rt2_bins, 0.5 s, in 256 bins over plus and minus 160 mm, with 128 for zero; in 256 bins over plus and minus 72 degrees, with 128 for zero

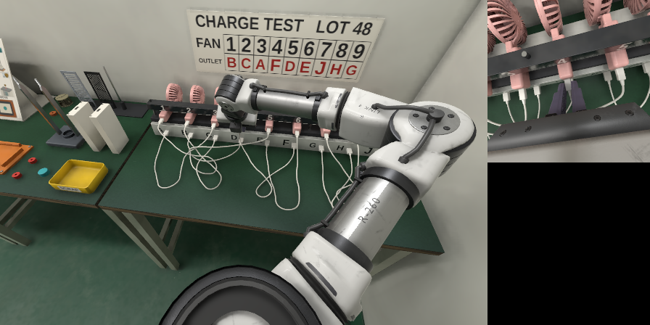R 808 -12 879, 50 -9 -86, -18 -98 0, 11. Base. Camera 248 -3 1344, 66 -2 -75, -4 -100 0

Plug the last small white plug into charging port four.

0 128 128 128 128 128 128 206 128 128 128
